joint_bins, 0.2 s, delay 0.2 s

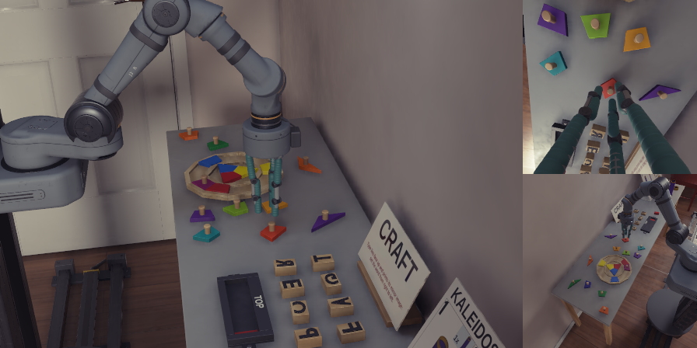R joints 24 -14 32 107 -12 49 8, 555 -126 67, -1 1 -100, 52 85 0, 30. Torso joints 669. Base. Camera 361 -1575 872, 11 89 -44, 99 -15 -4

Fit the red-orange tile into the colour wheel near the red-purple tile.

128 128 130 128 129 126 129 59 128 128 128 128
